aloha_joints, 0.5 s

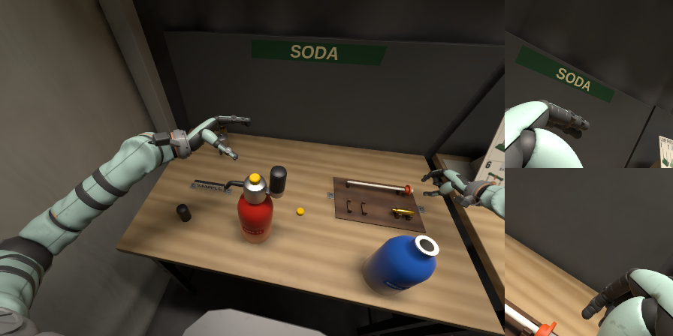R joints 36 56 -31 61 106 -33 -9, 619 -416 78, 25 33 -91, 96 1 27, 20, tips 13 17 105, 13 62 105, 5 37 63. L joints 23 51 -15 117 104 -32 46, 475 126 308, -2 -98 -21, -98 6 -20, 81, tips 13 10 103, 18 -89 104, 3 -89 105. Torso joints 273. Base. Head 12 43. Camera 122 17 619, 65 15 -75, 21 -98 -2
[0.398, 0.888, -0.267, 2.036, 1.809, -0.550, 0.804, 1.00, 0.013, 0.010, 0.103, 0.018, -0.089, 0.104, 0.003, -0.089, 0.105, 0.629, 0.981, -0.534, 1.063, 1.847, -0.578, -0.152, 0.25, 0.013, 0.017, 0.105, 0.013, 0.062, 0.105, 0.005, 0.037, 0.063, 0.273, 0.000, 0.000, 0.000, 0.211, 0.751]

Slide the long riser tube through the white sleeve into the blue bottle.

[0.398, 0.888, -0.267, 2.037, 1.809, -0.550, 0.805, 1.00, 0.013, 0.010, 0.103, 0.018, -0.089, 0.104, 0.003, -0.089, 0.105, 0.659, 0.842, -0.496, 0.898, 1.867, -0.561, -0.317, 0.17, 0.013, 0.022, 0.104, 0.013, 0.059, 0.105, 0.005, 0.037, 0.063, 0.273, 0.000, 0.000, 0.000, 0.208, 0.752]
